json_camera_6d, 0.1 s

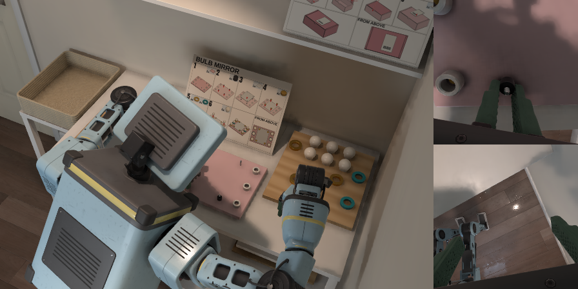R 239 231 1428, -2 68 74, 77 48 -42, 110. L -115 145 1805, -1 67 74, 76 49 -43, 17. Base. Camera 1470, 2 -68 -74
{"right": {"position": [0.239, 0.231, 1.428], "rotation": [0.639, -0.557, 0.530, 0.769, 0.482, -0.420], "gripper": 0.110}, "left": {"position": [-0.115, 0.145, 1.805], "rotation": [0.653, -0.555, 0.516, 0.758, 0.489, -0.432], "gripper": 0.017}, "base": [0.000, 0.000, 0.000]}

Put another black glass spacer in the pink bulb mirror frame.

{"right": {"position": [0.239, 0.231, 1.428], "rotation": [0.639, -0.557, 0.530, 0.769, 0.482, -0.420], "gripper": 0.110}, "left": {"position": [-0.115, 0.146, 1.808], "rotation": [0.653, -0.555, 0.516, 0.758, 0.489, -0.432], "gripper": 0.000}, "base": [0.000, 0.000, 0.000]}
